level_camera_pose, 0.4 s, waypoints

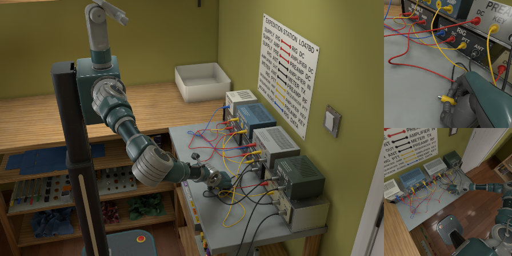R 86 1035 1250, -19 94 29, 83 -1 56, 0, tips 18 35 106, 19 56 107, 6 43 71, -10 40 63, -21 39 57. Base. Camera 1031, -1 51 86, 100 1 0
R521759562481594529583499556000t500500500i500500500m500500500r500500500l500500500 B500500500

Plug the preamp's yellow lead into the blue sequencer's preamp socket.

R519759566481594529583500555001t503521487i505480485m500500495r500500496l501501497
